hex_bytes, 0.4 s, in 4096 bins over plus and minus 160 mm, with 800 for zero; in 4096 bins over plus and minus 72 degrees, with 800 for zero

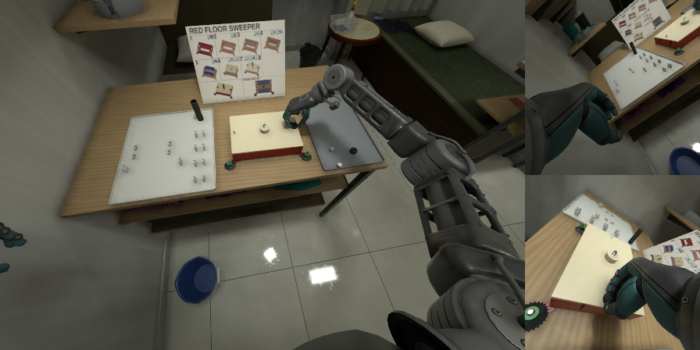R 133 530 525, 0 100 -1, -99 1 17, 19, tips 15 30 124, 24 64 125, 6 65 124, -10 41 63. L -491 366 26, -1 100 1, 13 1 -99, 28, tips 15 -25 125, 24 -69 126, 7 -69 126, -10 -40 66. Base. Head -25 61. Camera 1446, 0 88 48, 100 0 0

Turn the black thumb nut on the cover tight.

806805804806802C06F618088457D28017D27ED8047D87E88008017CC800800800800800800B39800800800800800800800800800800800800800800800800800
